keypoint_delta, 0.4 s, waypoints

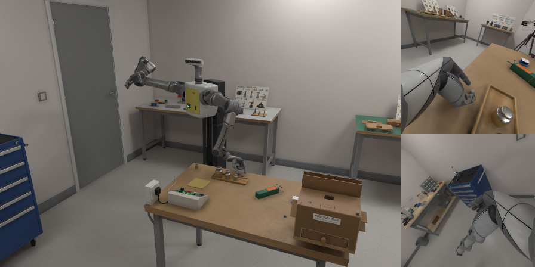R -522 354 2294, 0 46 -89, -96 23 12, 104, tips 9 -10 133, 25 112 135, 7 113 135, -11 113 131. L 278 935 1912, 25 70 -67, -94 0 -35, 15, tips 15 -29 134, 17 -73 136, 7 -47 80, -11 -43 71. Base. Camera 962, 0 32 95, 100 1 0

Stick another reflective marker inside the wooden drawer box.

R500500500500500500500500500 L503511492503500501495500498t500499500i500500501m499500500r500500500 B500500500
